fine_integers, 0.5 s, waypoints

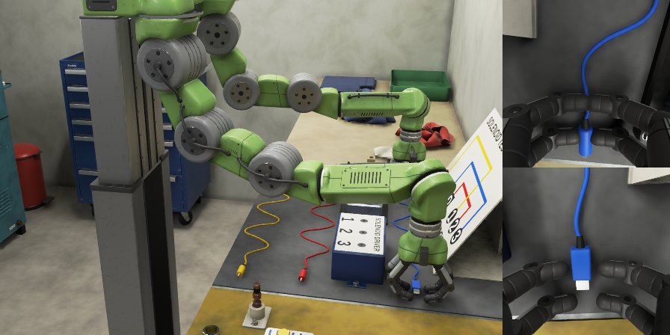R 612 -300 -2, 1 -1 -100, 100 -4 1, 26, tips 19 -23 130, 18 19 130, -18 17 130, -18 -17 130. L 614 274 -5, 0 0 -100, -100 -7 0, 0, tips 18 5 128, 18 -4 128, -18 -12 128, -18 11 127. Base. Camera 484 -1344 682, -19 91 -37, 98 20 -1
61163,-30042,-195,22580,21713,-24,2555,1858,-2276,13032,1842,1879,13029,-1842,1733,13013,-1842,-1692,13009,61407,27388,-509,22926,-21434,46,0,1847,534,12824,1842,-356,12821,-1842,-1155,12795,-1842,1090,12742,0,0,0

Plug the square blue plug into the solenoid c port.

61124,-29846,205,22660,21797,-63,2444,1858,-2135,13033,1842,1881,13023,-1842,2033,13013,-1842,-2006,13043,61310,27311,-565,22849,-21434,-71,0,1845,-1447,11212,1842,2686,10094,-1842,1898,10332,-1842,-1917,10276,-17,1,0
